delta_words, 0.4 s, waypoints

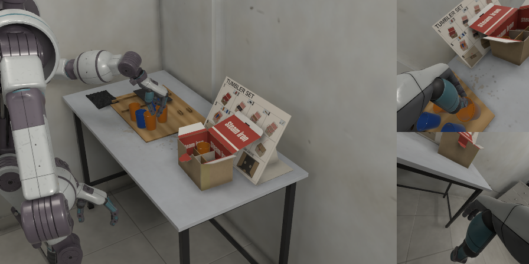R -389 1241 1439, 0 100 1, 100 0 -3, 97, tips 22 -1 153, 30 117 154, 6 117 154. L -199 1078 1945, -9 99 -3, -97 -10 -23, 0, tips 21 -47 152, 25 -66 154, 9 -54 80. Base. Camera 1926, -1 52 86, 100 1 0

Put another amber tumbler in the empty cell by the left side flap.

R right 0 open 1i500500500m500500500 L right 75 up 90 near 107 cw 11t502490497i502510496m500500499 B500500500
